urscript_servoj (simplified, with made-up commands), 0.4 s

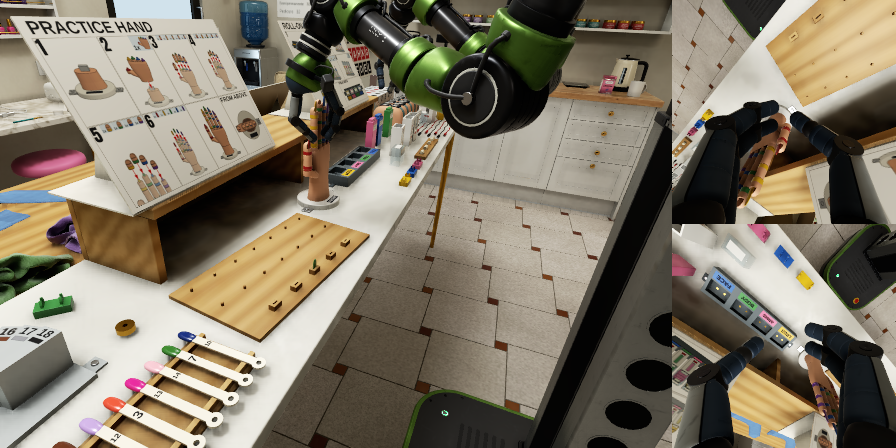R joints 17 5 119 -15 -87 -160, 493 -378 271, 0 0 -100, -75 66 0, 45, tips 0 -31 146, 12 31 147, -12 31 147. L joints -28 14 100 -26 -101 -114, 510 14 224, -10 -19 -98, 69 69 -21, 12, tips 0 15 145, 12 -14 146, -12 -13 146. Torso joints 814. Base. Camera 171 727 433, 34 -82 -46, -92 -40 4
right: servoj([0.2982, 0.0824, 2.0816, -0.2628, -1.5128, -2.7976])
right: rq_move(164)
right: set_thumb([0.000, -0.031, 0.146])
right: set_index([0.012, 0.031, 0.147])
right: set_middle([-0.012, 0.031, 0.147])
left: servoj([-0.4850, 0.2410, 1.7539, -0.4588, -1.7647, -1.9843])
left: rq_move(231)
left: set_thumb([0.000, 0.015, 0.145])
left: set_index([0.012, -0.014, 0.146])
left: set_middle([-0.012, -0.013, 0.146])
set_torso([0.814])
set_base([0.000, 0.000, 0.0000])

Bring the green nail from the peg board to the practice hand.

right: servoj([0.2977, 0.0826, 2.0810, -0.2636, -1.5122, -2.7973])
right: set_index([0.012, 0.030, 0.147])
right: set_middle([-0.012, 0.030, 0.147])
left: servoj([-0.3478, 0.0402, 1.7869, -0.4235, -1.5716, -2.0385])
left: set_middle([-0.012, -0.014, 0.146])
set_base([0.000, 0.000, 0.0001])
